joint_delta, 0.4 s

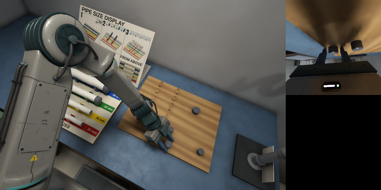R joints -20 55 -36 119 -45 24 -41, 453 -232 829, -12 -71 -70, 99 -17 0, 45. Torso joints 535. Base. Camera 209 -158 1493, 53 17 -83, 43 -90 9

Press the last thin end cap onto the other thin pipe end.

R503498502500501500497455 B500500500
